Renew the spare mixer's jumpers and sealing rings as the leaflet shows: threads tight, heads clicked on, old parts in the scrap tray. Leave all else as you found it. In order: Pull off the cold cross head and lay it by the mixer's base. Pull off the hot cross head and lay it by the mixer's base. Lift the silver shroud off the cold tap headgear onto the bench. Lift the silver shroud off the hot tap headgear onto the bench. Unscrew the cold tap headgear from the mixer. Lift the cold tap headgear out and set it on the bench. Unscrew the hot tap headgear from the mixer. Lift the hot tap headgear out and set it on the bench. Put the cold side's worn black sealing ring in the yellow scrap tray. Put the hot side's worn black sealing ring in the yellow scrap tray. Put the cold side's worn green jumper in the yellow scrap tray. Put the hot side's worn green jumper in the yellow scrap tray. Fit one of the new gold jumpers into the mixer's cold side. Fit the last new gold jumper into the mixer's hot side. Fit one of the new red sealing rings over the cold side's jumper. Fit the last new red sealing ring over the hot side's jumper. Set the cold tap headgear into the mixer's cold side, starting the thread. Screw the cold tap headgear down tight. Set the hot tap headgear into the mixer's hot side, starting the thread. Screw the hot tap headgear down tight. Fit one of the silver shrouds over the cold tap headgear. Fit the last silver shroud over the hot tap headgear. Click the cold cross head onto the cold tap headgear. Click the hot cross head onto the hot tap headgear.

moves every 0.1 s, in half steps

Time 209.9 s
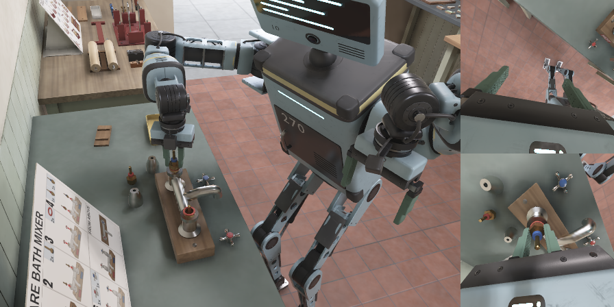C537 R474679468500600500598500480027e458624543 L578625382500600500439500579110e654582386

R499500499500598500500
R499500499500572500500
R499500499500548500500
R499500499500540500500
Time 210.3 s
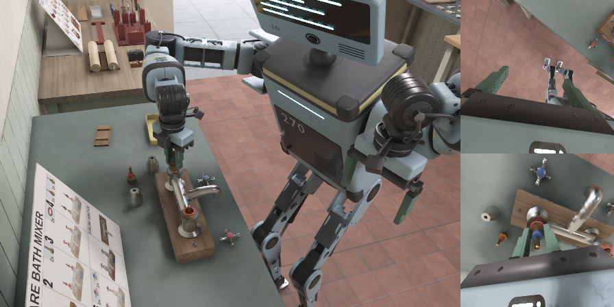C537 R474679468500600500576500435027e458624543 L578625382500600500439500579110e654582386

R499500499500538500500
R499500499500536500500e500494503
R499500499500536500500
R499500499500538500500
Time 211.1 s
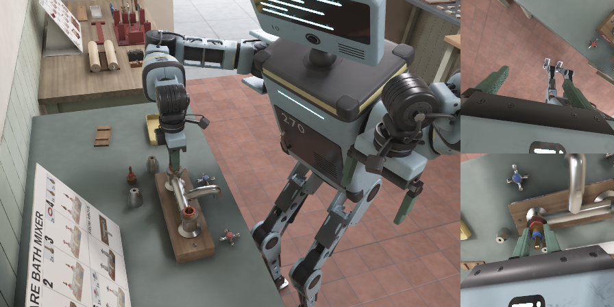C537 R474679468500600500528500404027e458623543 L578625382500600500439500579110e654582386

R499500499500534500500
R497500500500518500500
hold
hold
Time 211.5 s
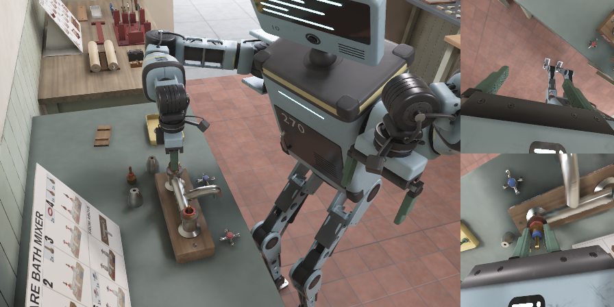C537 R474679468500600500517500401027e458624543 L578625382500600500439500579110e654582386

R499500499500516500500
R499500499500532500500e500492503
R499500499500538500500
R497500500500536500500
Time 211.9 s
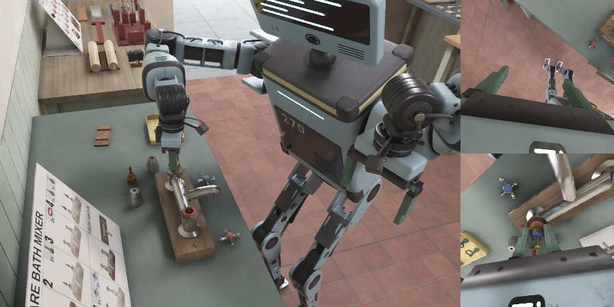C537 R474679468501600500495500400027e458623543 L578625382500600500439500579110e654583386

R497500500500528500500
R500500500500494500500
hold
hold
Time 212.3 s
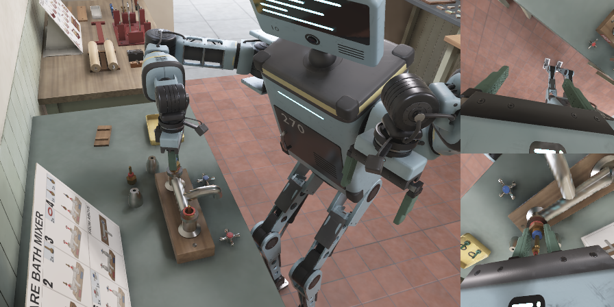C537 R474679468500600500495500400027e458623543 L578625382500600500439500579110e654582386

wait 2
R501500499500504500500
R501500499500508500500
R501500499500510500500
hold
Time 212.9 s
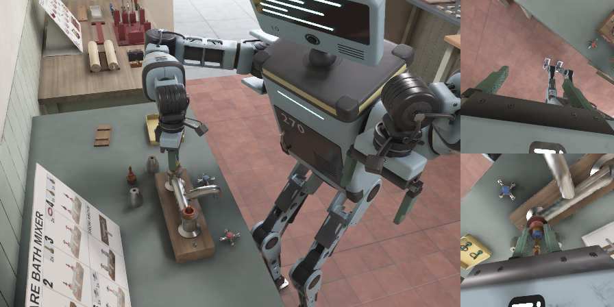C537 R474679468500600500492500400027e458623543 L578625382500600500439500579110e654582386

hold
R500500500500502500518
hold
hold
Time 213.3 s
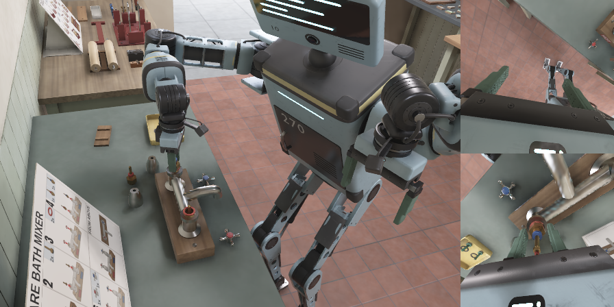C537 R474679467500600500491500400045e458623543 L578625382500600500439500579110e654582386

hold
R500494500
R500468500
R499436501500498500500
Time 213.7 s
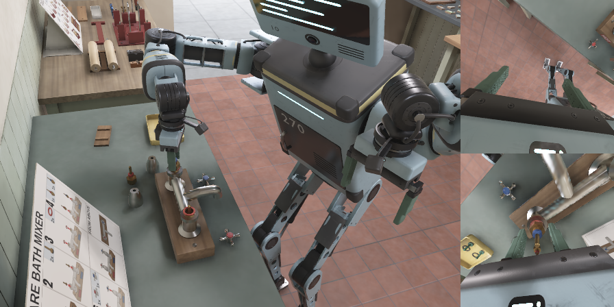C537 R474676467500600500491500400045e458621543 L578625382500600500439500579110e654582386

R493414504500482500500
R483412507500462500500
R461452513500444500500e503480516
R442502519500434500500
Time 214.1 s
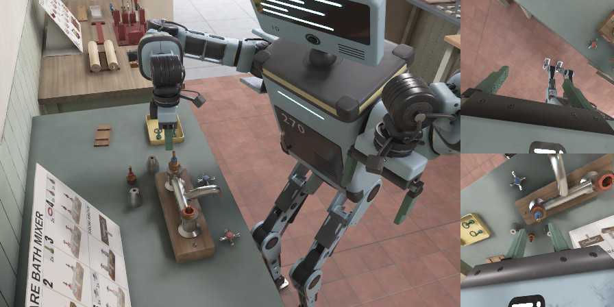C537 R469661469500600500517500401045e459615545 L578625382500600500439500579110e654582386

R441530521500428500500
R447536518500426500500
R451534517500426500500
R452532516499426501500
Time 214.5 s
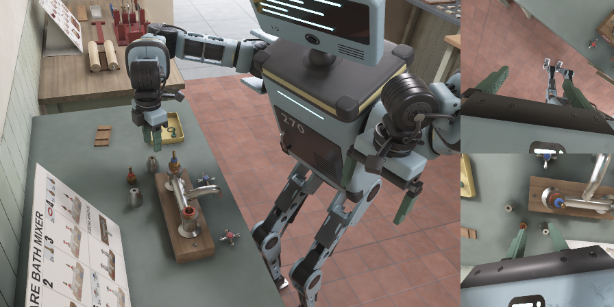C537 R457668473501600500566500425045e458621550 L578625382500600500439500579110e654582386

R452532516499428501500
R452532516499428501500e500512516
R451536517499426501500
R451540517500428500500
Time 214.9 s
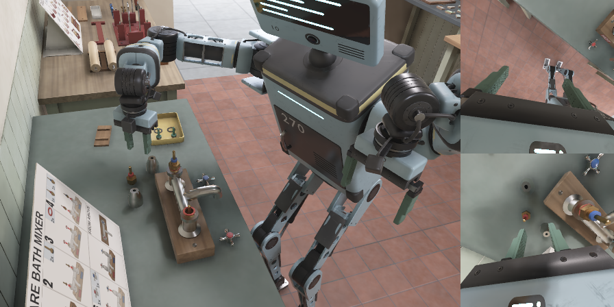C537 R447675477500600500596500471045e458625553 L578625382500600500439500579110e654582386

R455548516500432500500
R462554512499438501500
R477552507499452501500
R491542502499470501500
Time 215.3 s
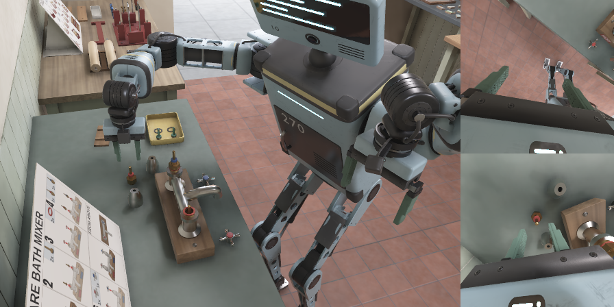C537 R439686480501600500599499517045e458630554 L578625382500600500439500579110e654582386

R499522501501486501500
R500506500
hold
R500500500
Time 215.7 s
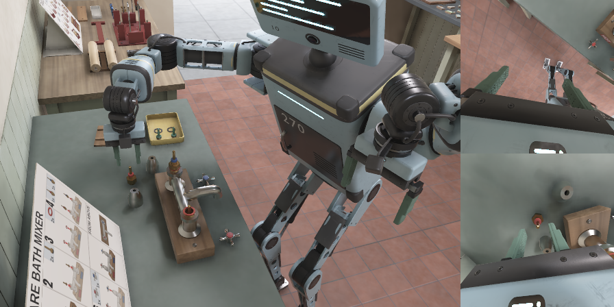C537 R438689480500600501597500523045e458631554 L578625382500600500439500579110e654582386

R500504500499498501500
R501526499499486501500
R503550500500476500500
R503560500500478500500
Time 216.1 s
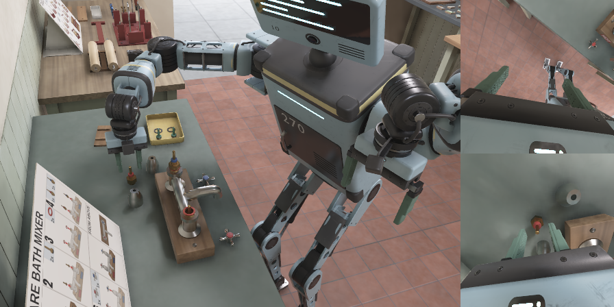C537 R439696480500600500594500534045e458634554 L578625382500600500439500579110e654582386

R500556500499484499500e500516497
R499548499
R500534500500498500500
R500518500
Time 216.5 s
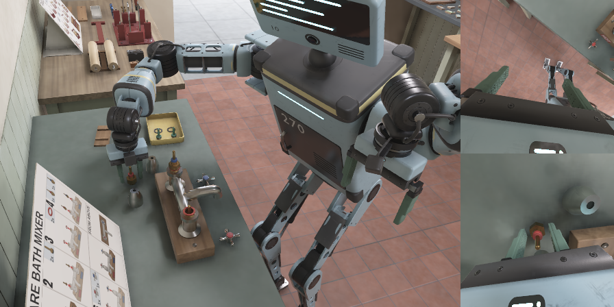C537 R439706480500600500592500539045e458637553 L578625382500600500439500579110e654582386

R500506500
hold
R500500500500500500460
R500500500500500500460
R500500500500500500460
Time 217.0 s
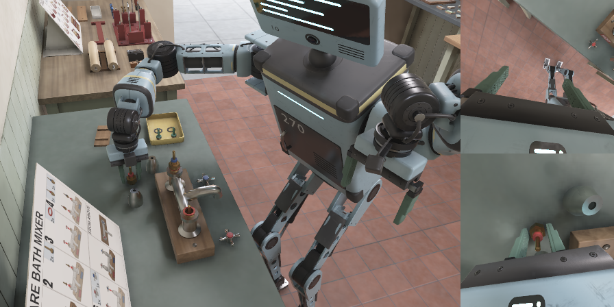C537 R439706480500600500592500539030e458637553 L578625382500600500439500579110e654582386

R500500500500500500470
hold
hold
R501476499500494500500
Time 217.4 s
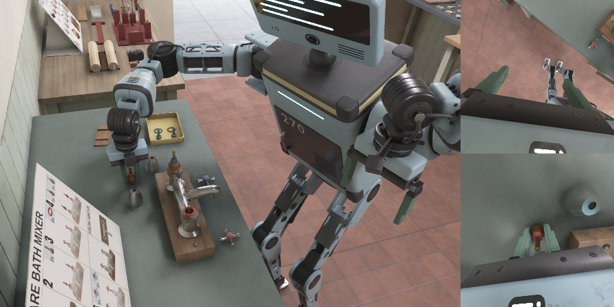C537 R439706480500600500592500540025e458637553 L578625382500600500439500579110e654582386

R506452495500486500500
R517434480500466500500
R533428465500446500500
R544436450500434500500
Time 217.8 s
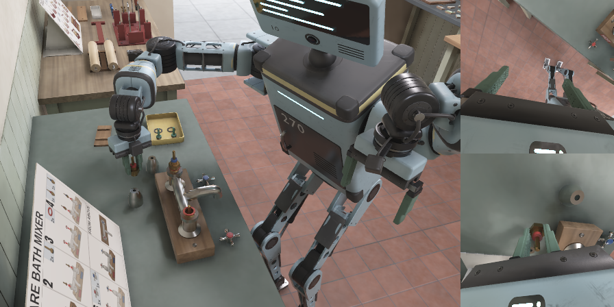C537 R444691474500600500575500566026e458632551 L578625382500600500439500579110e654582386

R550454445500430500500
R550464445500428500500
R547466448500428500500e501480453
R544470450500428500500e503480452
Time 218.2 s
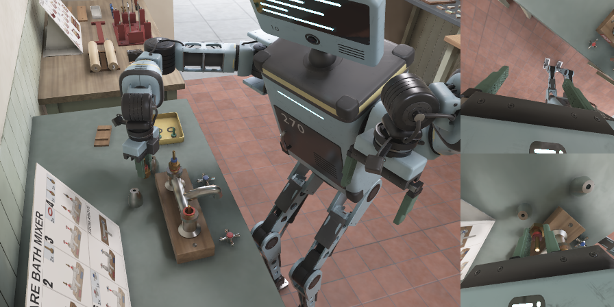C537 R454683462500600500529500596026e457629541 L578625382500600500439500579110e654582386

R543470452500428500500e504484453
R544472453500428500500e506486452
R541470453499428501500
R541470453500428500500
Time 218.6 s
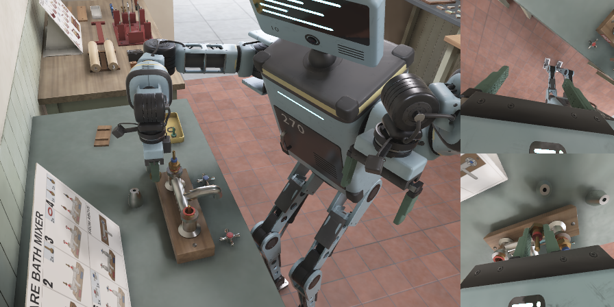C537 R464677452500600500475500597026e459625530 L578625382500600500439500579110e654583386

R544470453500426500500
R543470452500426500500
R544468450500428500500
R546468449499428499500
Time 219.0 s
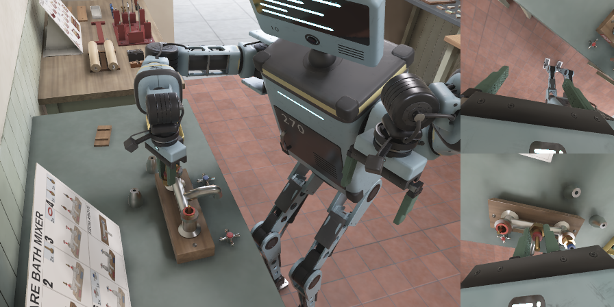C537 R473670441500600500427500568026e462623518 L578625382500600500439500579110e654583386

R549468446500428500500
R552468444499428501500
R553470442499432501500
R544496450500444500500e530492447
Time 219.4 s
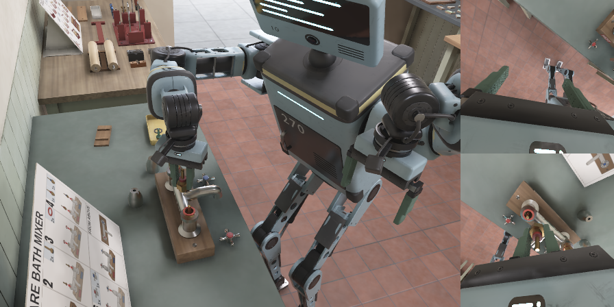C537 R485664428500600500403500522026e468620505 L578625382500600500439500579110e654583386

R532524464500458500500e521508463
R515536481499472499500e508516482
R505534493499484499500
R500518500
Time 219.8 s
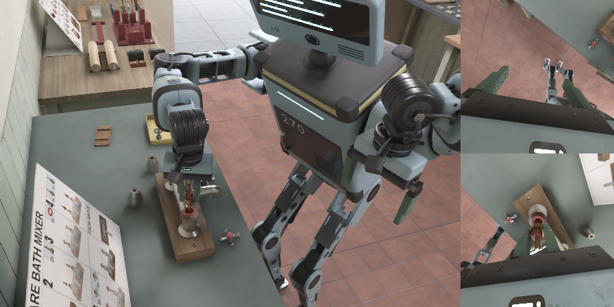C537 R488671424500600500400500504026e471622499 L578625382500600500439500579110e654583386

hold
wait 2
R500500500
R497504500
R497506500
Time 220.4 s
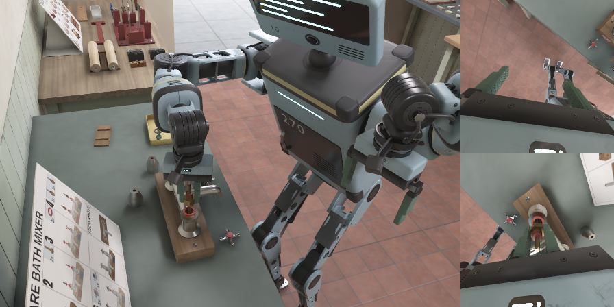C537 R488672425500600500400500504026e471623500 L578625382500600500439500579110e654583386

R500508500
R500508500
R500508500
R500508500500498500500
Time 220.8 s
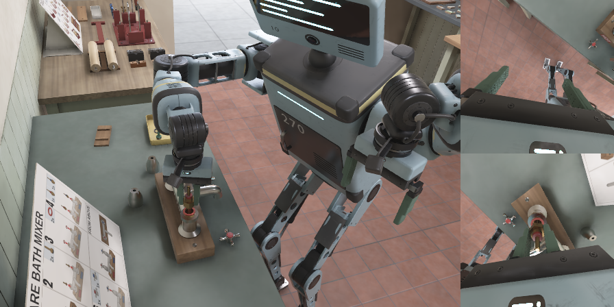C537 R487674425500600500400500504026e470624500 L578625382500600500439500579110e654583386

R500510500
R500510500
R501508501
R501508501
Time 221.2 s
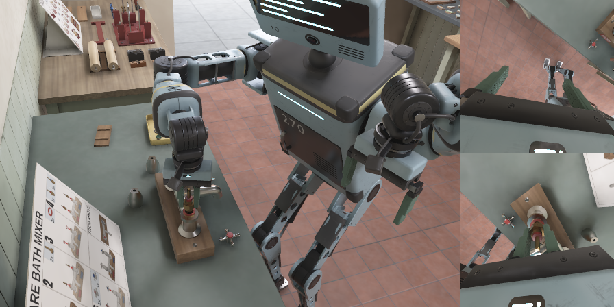C537 R487676425500600500400500503026e470625500 L578625382500600500439500579110e654583386

R500508500
R500508500
R501508499
R500506500
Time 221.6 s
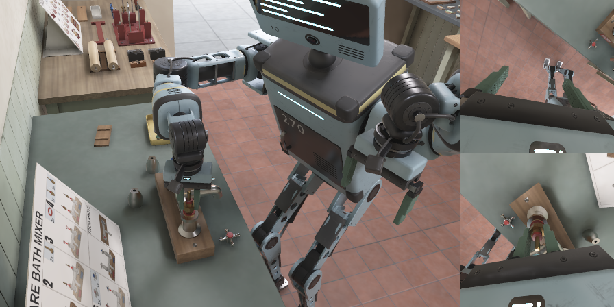C537 R488678425500600500400500503026e470626500 L578625382500600500439500579110e654583386

R500502500
R500500500
hold
hold
R500500500500518500500
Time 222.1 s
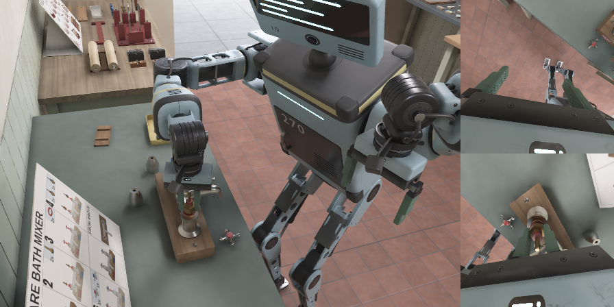C537 R488678425500600500400500505026e470626500 L578625382500600500439500579110e654583386

R500500500500538500500
R500500500500566500500
R500500500501590501500
R500500500500600500500
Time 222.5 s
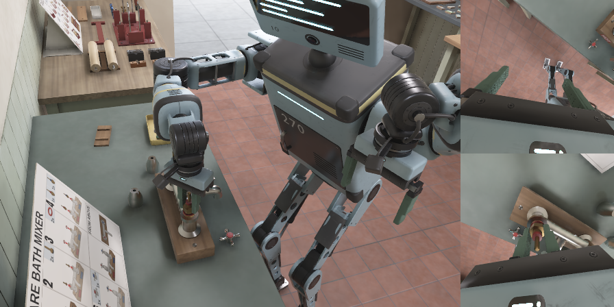C537 R488679425500600500418500557026e470626500 L578625382500600500439500579110e654583386

R500500500501602499500
R500500500501604499500
R500500500500602500500
R500500500500602500500
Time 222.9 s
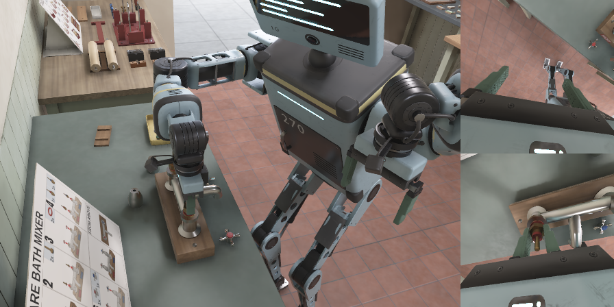C537 R488679425500600500482500598026e470626500 L578625382500600500439500579110e654583386

R500500500501604499500
R500500500501604499500
R500500500501602499500
R500500500503602500500e501490501
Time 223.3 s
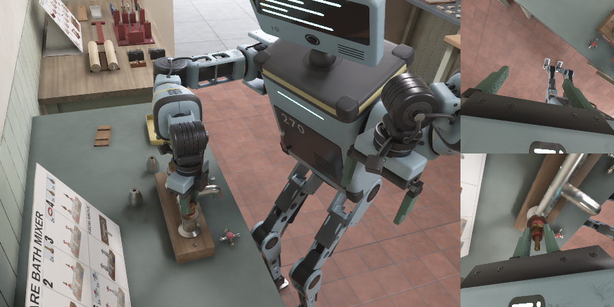C537 R488679425500600499557500582026e470626500 L578625382500600500439500579110e654583386

R500500500501604499500
R500500500501604499500
R500500500501602499500
R500500500501604499500
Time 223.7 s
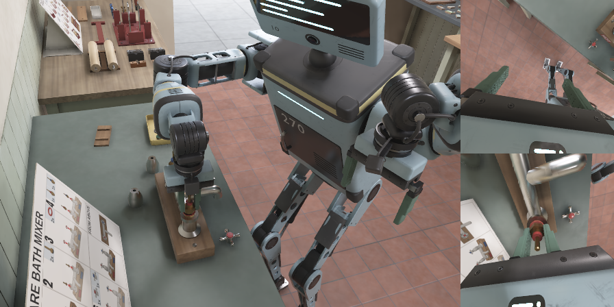C537 R488679425500600500598500518026e470625500 L578625382500600500439500579110e654582386

R500500500501604499500
R500500500501604499500
R500500500501602499500
R500500500501602499500
